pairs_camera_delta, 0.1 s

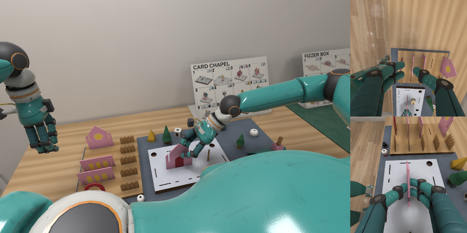R 31 130 696, -62 69 37, -22 -60 77, 0, tips 0 -8 145, 12 7 146, -12 6 146. L -341 75 536, 2 82 57, -24 -55 80, 16, tips 0 17 146, 12 -16 147, -12 -16 147. Base. Camera 1429, -3 -82 -58

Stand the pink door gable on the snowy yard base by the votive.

R: position x=+0 y=+1 z=+1 rotation rx=+0.0 ry=+0.0 rz=-0.1 thumb thumb_x=+0 thumb_y=+1 thumb_z=+0 index index_x=+0 index_y=-1 index_z=+0 middle middle_x=+0 middle_y=-1 middle_z=+0 | L: position x=+1 y=-12 z=+8 grip=+1 thumb thumb_x=+0 thumb_y=+0 thumb_z=+0 index index_x=+0 index_y=+0 index_z=+0 middle middle_x=+0 middle_y=+0 middle_z=+0
